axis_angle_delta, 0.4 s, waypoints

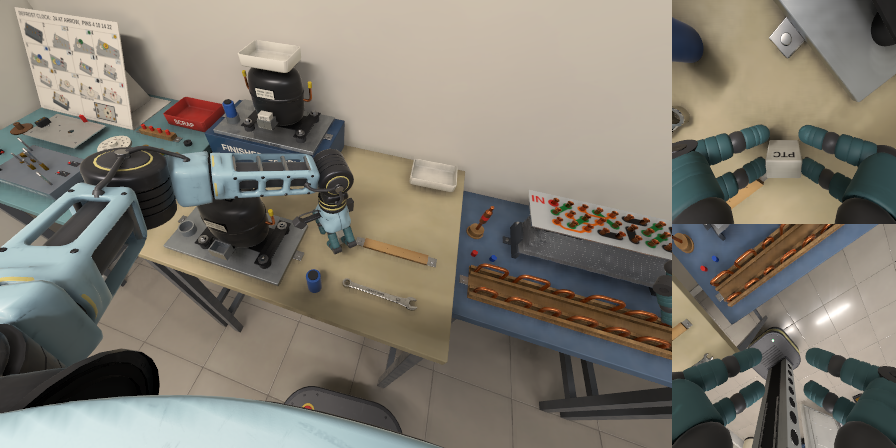R 313 -387 1046, 0 0 -100, -62 -79 0, 37, tips 18 -27 111, 19 26 111, -19 27 111, -19 -27 111. L 491 107 820, 0 0 -100, 78 63 0, 24, tips 19 20 109, 19 -20 109, -19 -23 111, -19 23 111. Base. Camera 125 15 1392, 58 13 -80, 22 -97 0

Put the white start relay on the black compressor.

right position: 0.0 0.0 0.0; gripper: 3.7; thumb: 0.0 0.0 0.0; index: 0.0 0.1 0.0; middle: 0.0 0.0 0.0; ring: 0.0 0.0 0.0
left position: -12.1 7.3 5.8; rotation: -0.08 -0.03 1.00 2.6; gripper: 2.4; thumb: 0.0 0.0 0.0; index: 0.0 0.0 0.1; middle: 0.0 1.0 -0.5; ring: 0.0 -1.0 -0.5
base: 0.0 0.0 0.0
